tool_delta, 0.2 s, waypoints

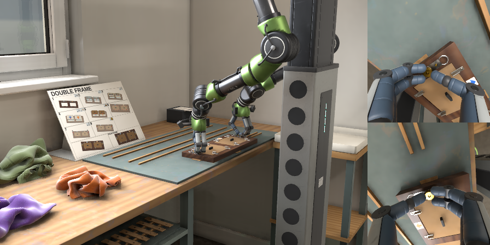R 256 472 1956, 0 100 0, 66 0 -75, 9, tips 0 -14 130, 12 12 131, -12 12 132. L 58 471 1677, 0 100 0, -20 0 98, 8, tips 0 12 130, 12 -13 131, -12 -13 131. Base. Camera 508, 0 21 98, 100 0 0

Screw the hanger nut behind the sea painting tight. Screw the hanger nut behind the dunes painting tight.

R500500502499501525491t500512493i500493496m500493495 L500499502500500525492t500489491i500511494m500510494 B500500500
